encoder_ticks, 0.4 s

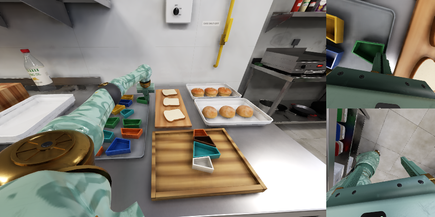R joints 170 72 -129 128 -104 125 -172, 348 -329 1087, 0 0 -100, -1 -100 0, 110. L joints 87 63 -64 41 101 -100 -122, 528 688 903, 12 16 -98, 79 -61 -1, 3. Torso joints 249. Base. Head 50 34. Camera 161 68 1302, 53 64 -56, 77 -64 0
3982,2870,575,3500,869,3473,88,110,3036,2769,1323,2509,3200,908,665,3,249,0,0,2048,2620,2434

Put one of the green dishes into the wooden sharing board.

3983,2871,575,3501,868,3473,88,110,3085,2801,1329,2607,3234,786,835,0,249,0,0,2048,2620,2434
